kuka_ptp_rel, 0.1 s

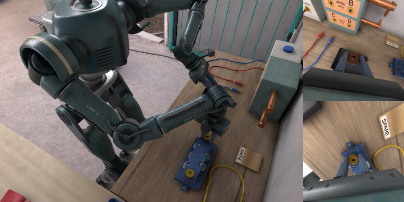R joints 56 0 -52 69 42 -106 153, 512 2 68, 0 0 -100, 97 -22 0, 28. L joints 86 58 -113 135 -156 80 102, 439 234 110, 69 14 -71, 19 -98 -1, 35. Torso joints 374. Base. Camera 596 -517 768, -37 59 -72, 86 52 -2

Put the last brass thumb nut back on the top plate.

R: GRIP(0.6)
L: GRIP(0.0)
